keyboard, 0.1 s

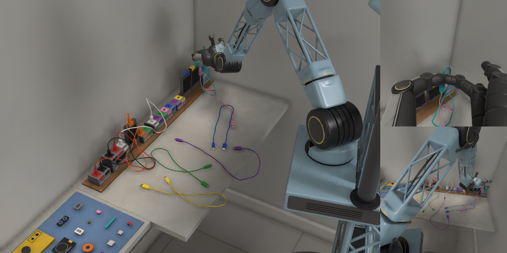R 40 1231 2152, -37 30 88, 92 -4 39, 0, tips 0 -11 159, 30 95 176, 0 8 161, -30 95 175. Base. Camera 2290, -1 61 79, 100 2 0

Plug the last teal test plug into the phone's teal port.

> a5 f1 w9 i5 j2
